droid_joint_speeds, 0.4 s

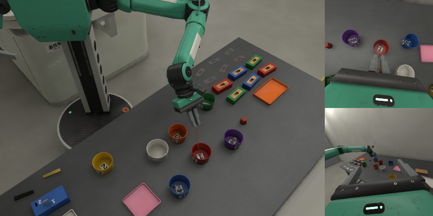R joints 41 25 -16 119 -90 63 -21, 548 -54 414, 23 97 -7, 97 -23 1, 110. L joints 67 78 -73 98 -124 66 59, 621 591 158, 46 29 -84, 52 -85 -1, 9. Torso joints 694. Camera 1259 443 1010, -65 2 -76, 5 100 -1

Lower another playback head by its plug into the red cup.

[0.00, 0.00, 0.00, -0.01, 0.00, 0.00, 0.00, 0.00, 0.02, -0.03, -0.23, 0.09, -0.14, -0.10, 0.23, 1.00, -0.001]
